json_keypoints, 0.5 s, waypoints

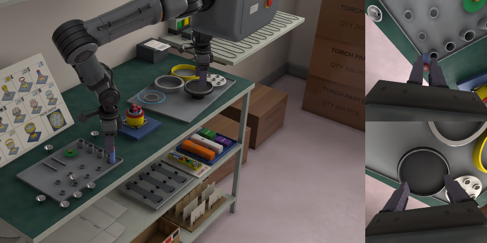R 276 -272 89, -1 0 -100, 69 -72 -1, 78. L 242 352 83, 0 0 -100, 71 -71 0, 17. Base. Camera -791 1467 1125, 47 -71 -53, -82 -57 4
{"right": {"points": [277.1, -271.9, 209.5, 242.0, -236.4, 89.8, 310.0, -307.1, 89.1]}, "left": {"points": [241.2, 352.2, 203.2, 254.8, 339.2, 83.2, 228.5, 365.5, 83.1]}, "base": [0.0, 0.0, 0.000]}

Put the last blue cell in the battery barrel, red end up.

{"right": {"points": [277.2, -271.4, 209.6, 242.1, -235.8, 90.0, 310.1, -306.5, 89.2]}, "left": {"points": [246.5, 342.7, 275.6, 258.6, 329.9, 155.7, 234.4, 354.0, 155.5]}, "base": [-0.3, -0.1, 0.000]}
